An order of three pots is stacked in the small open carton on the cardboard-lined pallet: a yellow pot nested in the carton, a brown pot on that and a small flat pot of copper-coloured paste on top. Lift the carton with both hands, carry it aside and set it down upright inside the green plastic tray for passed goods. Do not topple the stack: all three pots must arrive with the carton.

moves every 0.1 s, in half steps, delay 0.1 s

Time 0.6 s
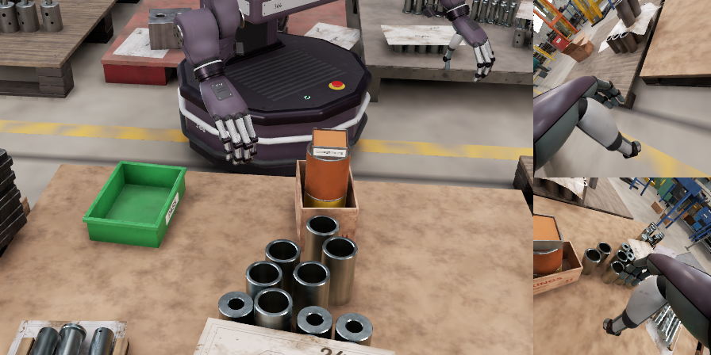C535 R488675529502600505554503416078t515497639i521590641m504591641r487591636l473591621e462536585 L643691658500600500435500576078t515503639i521410641m504410641r488409636l473409621e620545673

R530482502516546495500t500511500i500488500m500488500r500488500l500489500 Lt500489500i500512500m500512500r500512500l500512500
R528482502518546495500t500510500i500488500m500488500r500488500l500488500 Lt500490500i500512500m500512500r500512500l500512500
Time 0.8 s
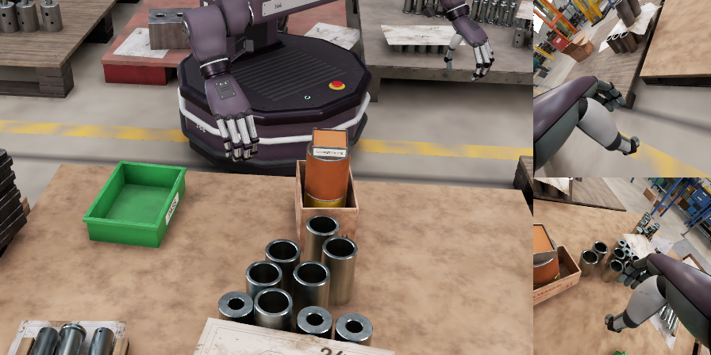C535 R490674529504600508546505411068t515502640i521585641m504585641r488585636l473585621e467535585 L643691658500600500435500576068t515498640i521415641m504415641r488415636l472415621e620545673

R528484502518546495500t500507500i500488500m500488500r500488500l500489500 Lt500493500i500512500m500512500r500512500l500511500
R528486504518546495500i500494500m500494500r500494500l500495500 Li500506500m500506500r500506500l500505500
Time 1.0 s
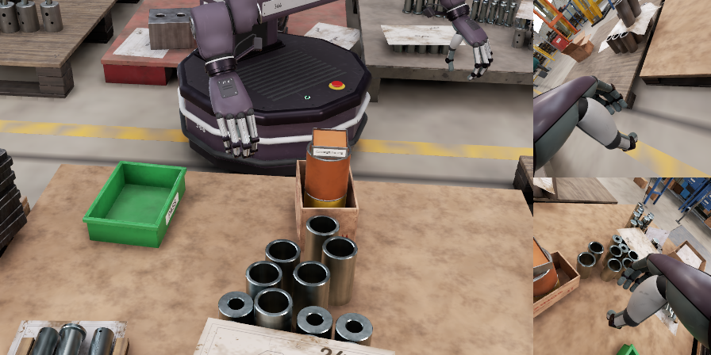C535 R492673529507599512534509406053t515509640i521576641m504577641r487577636l473578621e472533585 L643691658500600500435500576053t515491640i521423641m504423641r488423636l472423621e620545673

R526488502516546497500t500504500i500495500m500495500r500495500l500496500 Lt500496500i500505500m500505500r500505500l500504500
R526488502516546497500t500505500i500496500m500496500r500497500 Lt500495500i500504500m500504500r500503500
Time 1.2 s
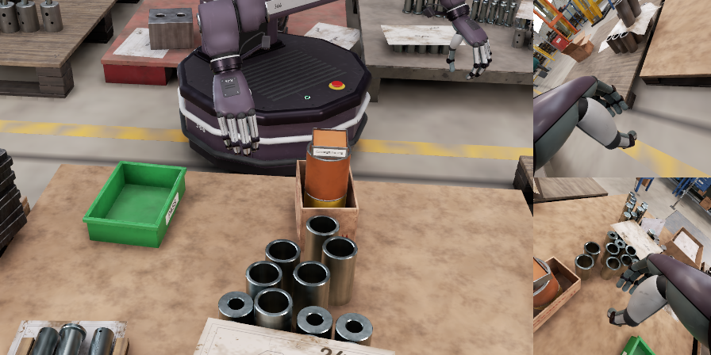C535 R495672530512598517519514403042t515513640i521570641m504570641r488571636l473572621e478532585 L643691658500600500435500576042t515487640i521430641m504430641r488429636l472428621e620545673

R524490504518546497500t500503500i500494499m500496499r500497500 Lt500497500i500506499m500504499r500503500
R524490502518546495500t500501500i500499500m500498500 Lt500498500i500501500m500501500
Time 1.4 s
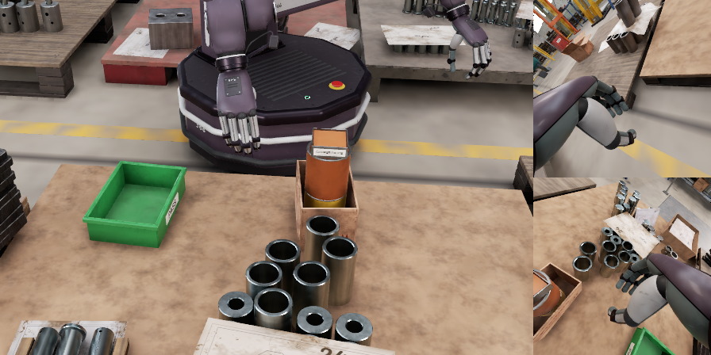C535 R498671530515597519506519402036t515516640i521567641m504567641r488568636l473570621e484531586 L643691658500600500435500576036t515484640i521433641m504433641r488432636l472430621e620545673

R522492502518546495500t500507499i500496499m500498499 Lt500491498i500505498m500503499
R520492502516546495500t500501500i500501500m500500501 Lt500499500i500499500m500500501
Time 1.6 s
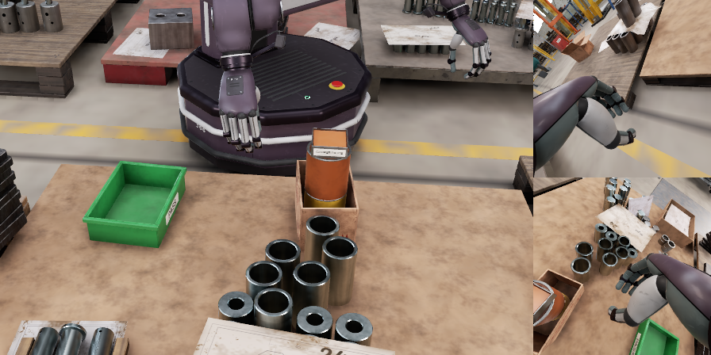C535 R500670530520596522493524403034t515516640i521566640m504566640r488567636l473570621e490531586 L643691658500600500435500576034t515483640i521434640m504434640r488433636l472430621e620545673

R520494502516546497500m500501500
R518496503516546497500 Li500497501
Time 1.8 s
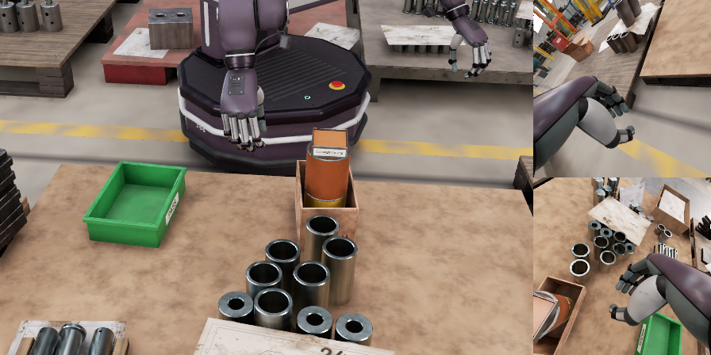C535 R502670530524594523481528406031t515519639i521565640m504566641r488567636l473570621e495531587 L643691658500600500435500576030t515480639i521436640m504434641r488433636l472430621e620545673

R518498503518546497500 Lm500499500
R516498503518548495500
